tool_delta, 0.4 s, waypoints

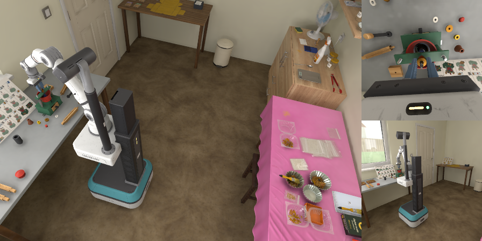R -960 1239 1279, 1 100 0, -27 0 -96, 22. Base. Camera 1441, 6 77 64, 100 -7 0

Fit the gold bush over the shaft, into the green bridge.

R500499507500500500478 B500500500
